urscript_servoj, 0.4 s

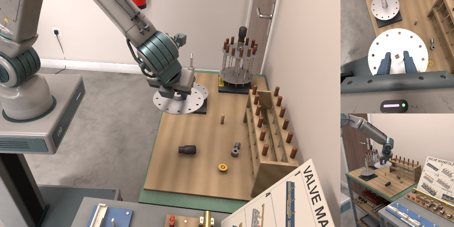R joints 16 24 -9 107 45 62 -122, 545 -65 240, 19 54 -82, 95 -32 1, 27. Torso joints 541. Camera 553 -733 691, -4 79 -61, 100 5 0
servoj([0.2771, 0.4214, -0.1504, 1.8614, 0.7833, 1.0747, -2.1220])
rq_move(192)
set_torso([0.541])

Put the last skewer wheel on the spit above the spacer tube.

servoj([0.0926, 0.3557, -0.1091, 1.9158, 0.8348, 0.9380, -1.9267])
rq_move(255)
